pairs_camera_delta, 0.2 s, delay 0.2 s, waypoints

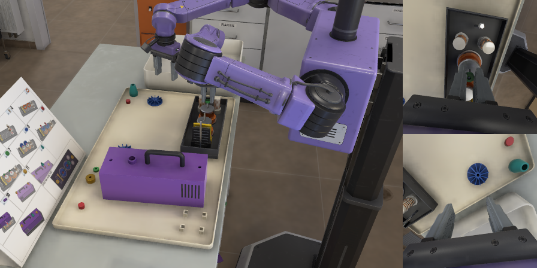R -125 -216 1510, -2 79 62, -85 -34 40, 59. L 22 -120 1409, -2 79 61, 98 12 -13, 17. Base. Camera 1742, 2 -79 -62

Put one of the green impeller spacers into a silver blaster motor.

R: position x=+0 y=+0 z=+0 rotation rx=-0.1 ry=+0.1 rz=+0.0 | L: position x=-1 y=+13 z=+10 rotation rx=+0.1 ry=-0.1 rz=+0.1 grip=-5 | base forward=+0 left=+0 turn_left=+0.0
